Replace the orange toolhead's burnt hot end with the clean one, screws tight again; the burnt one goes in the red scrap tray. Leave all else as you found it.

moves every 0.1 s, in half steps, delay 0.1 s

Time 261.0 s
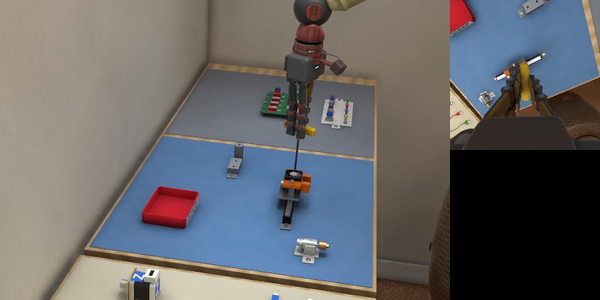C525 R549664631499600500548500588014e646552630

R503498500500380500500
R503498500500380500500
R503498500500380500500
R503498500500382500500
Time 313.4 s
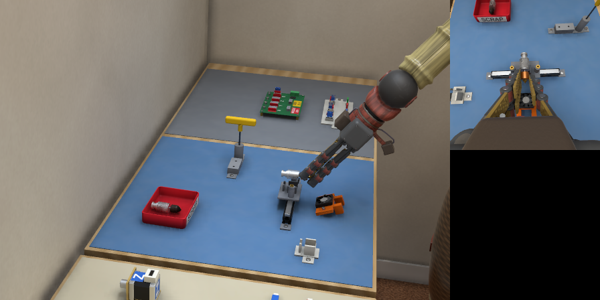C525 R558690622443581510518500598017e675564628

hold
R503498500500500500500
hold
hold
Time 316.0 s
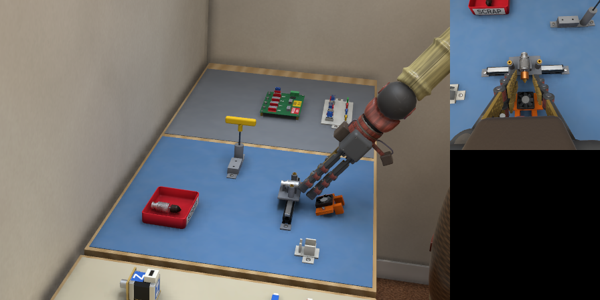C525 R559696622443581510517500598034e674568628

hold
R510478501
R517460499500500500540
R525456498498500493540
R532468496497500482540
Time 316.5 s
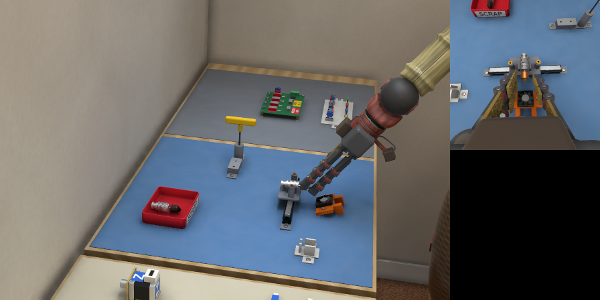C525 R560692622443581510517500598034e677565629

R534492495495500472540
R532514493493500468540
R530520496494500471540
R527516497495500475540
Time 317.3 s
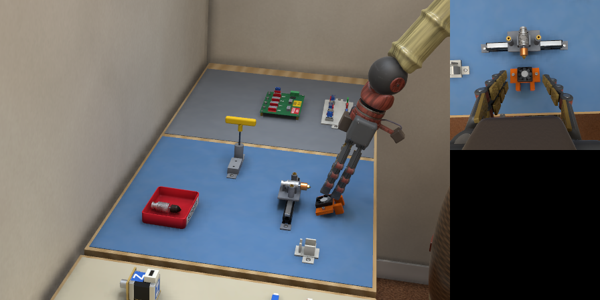C525 R571692619470595506517500598080e662549627

R503498503
hold
hold
hold
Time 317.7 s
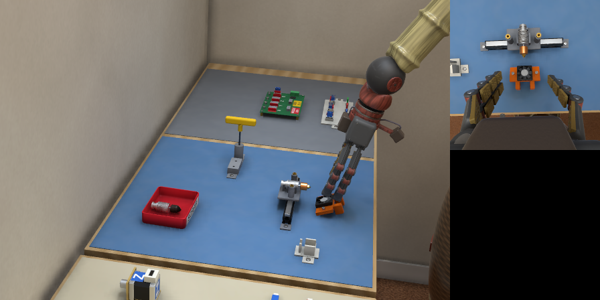C525 R571692620472596505517500598096e662549627

R503498500
hold
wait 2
R499514502
R496534502
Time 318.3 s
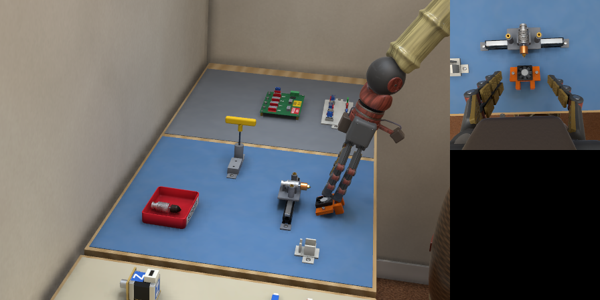C525 R571693619472596505517500598096e661549627

R494542500
R494536500502500501500
R499528502
R500522503
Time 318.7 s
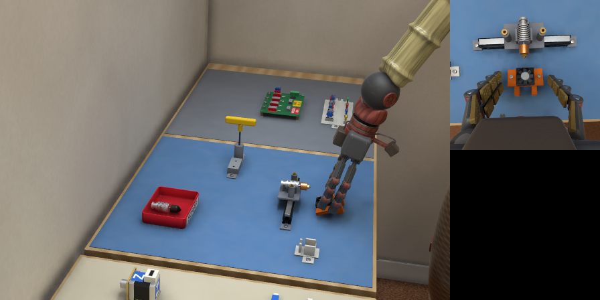C525 R570702620472596506518499598096e654552626

R500510503
hold
hold
R503496500500500500478
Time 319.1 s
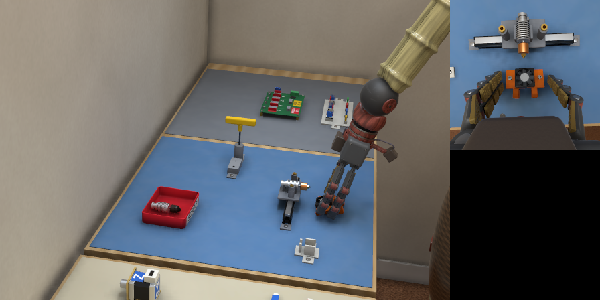C525 R569704620472596505518500598096e651554625

hold
hold
hold
hold
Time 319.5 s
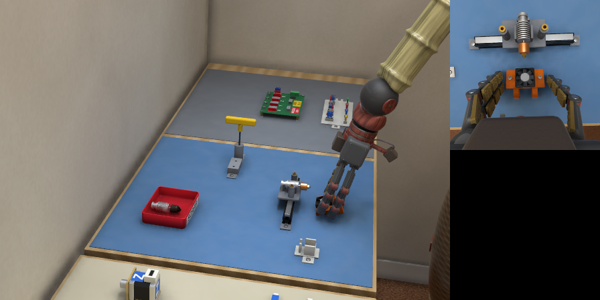C525 R569704620472596506518499598089e651554625

hold
hold
hold
hold
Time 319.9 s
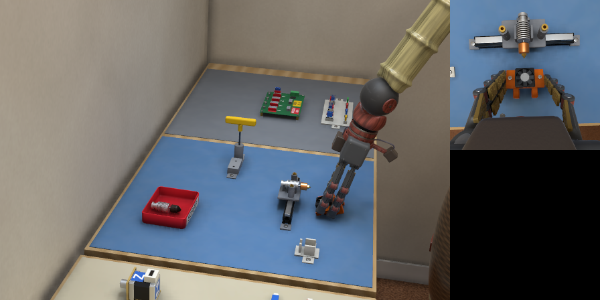C525 R570704620472596506518499598079e651554625

hold
R503474503
R503450503
R500422500500500503500
R496410502502502507500
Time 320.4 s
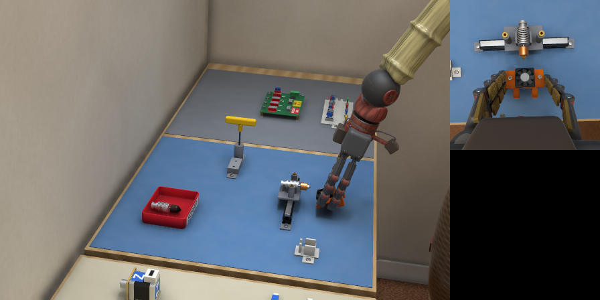C525 R570698620472596505518500598079e655552626

R481424507503502518500
R467450508506500529500
R460472510507500535500
R457480508506500536500
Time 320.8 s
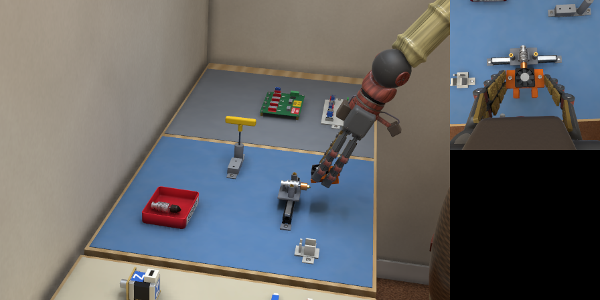C525 R564684621457590509518499598079e668549627

R454496508505498531500
R451510508505498525500
R459520507
R475524505500500506500
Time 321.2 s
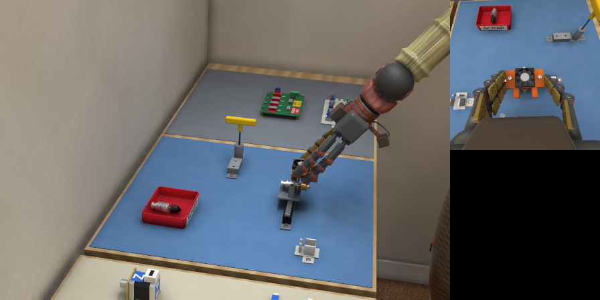C525 R554685623440579511518499598079e673560628

R487514502
R499504502
R504496501
hold
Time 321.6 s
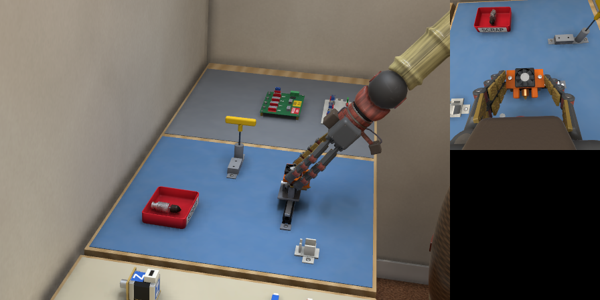C525 R551688623440579512518499598079e671564628

hold
hold
hold
hold
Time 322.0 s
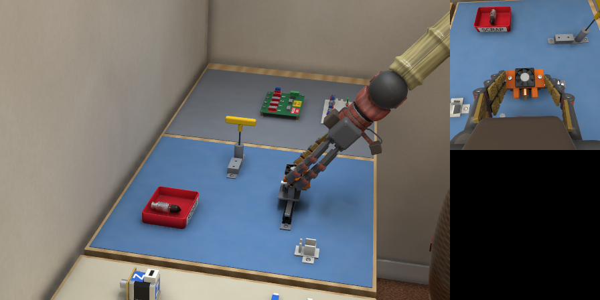C525 R551688623440579512518499598079e671564628

R503498500
R503502500
R503504500
hold
R503502503
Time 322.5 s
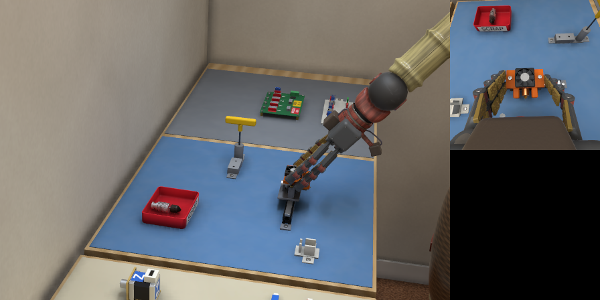C525 R551689623440579512518499598079e671565628

hold
R503500500
R503496500
hold
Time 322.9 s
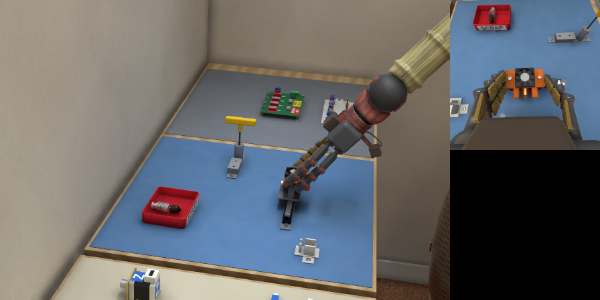C525 R551690623440579512518499598079e670566628

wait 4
R502498501
R502500501
R502500501
R503500500
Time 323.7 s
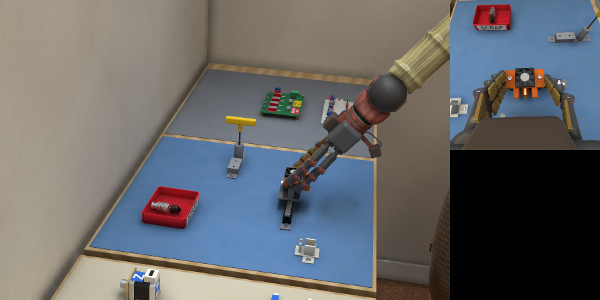C525 R551690623440579512518499598079e670566628

R502500501
hold
R502500501
hold
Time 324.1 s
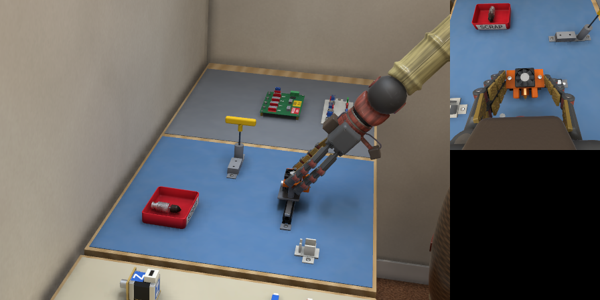C525 R551691623440579512518499598079e670567628

R503498500
hold
hold
R504498501500498500515
hold
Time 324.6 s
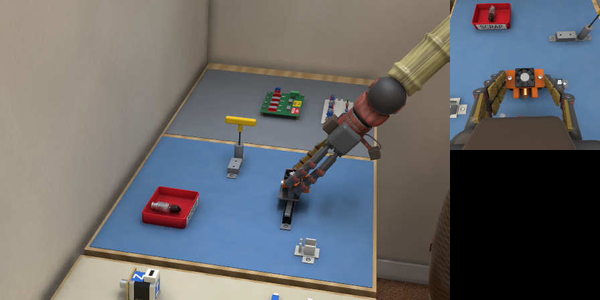C525 R551691623439579512518499598079e670567628

R503498503500500500500
hold
hold
R503496500
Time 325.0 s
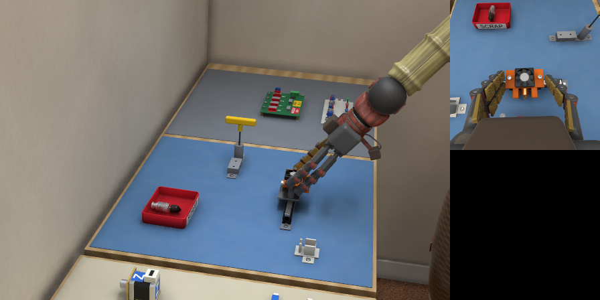C525 R551692623440579511517499598089e670567628

hold
hold
hold
R510476501
R514454502500500500460
